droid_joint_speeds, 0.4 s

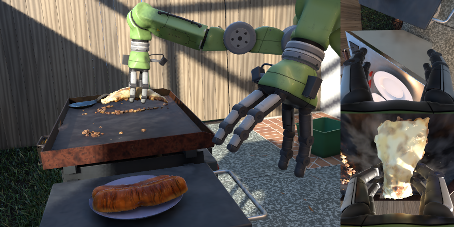R joints 17 31 56 25 49 -129 -61, 650 -364 979, 16 0 -99, -2 100 -1, 47, tips 19 -31 146, 18 32 146, -18 28 146, -18 -33 146. L joints 16 -31 81 82 46 -128 48, 508 316 1000, 48 13 -87, -82 -27 -50, 126, tips 18 74 147, 18 -74 147, -18 -74 147, -18 74 147. Torso joints 679. Camera 726 837 1212, -15 -96 -24, -98 17 -8

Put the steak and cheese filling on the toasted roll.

[0.01, -0.09, 0.12, 0.06, 0.05, -0.02, 0.02, 0.71, 0.000, -0.004, 0.001, 0.000, 0.007, 0.002, 0.000, 0.004, 0.002, 0.000, -0.005, 0.002, 0.00, 0.00, 0.00, 0.00, 0.00, 0.00, 0.00, 0.00, 0.000, 0.000, 0.000, 0.000, 0.000, 0.000, 0.000, 0.000, 0.000, 0.000, 0.000, 0.000, 0.000]
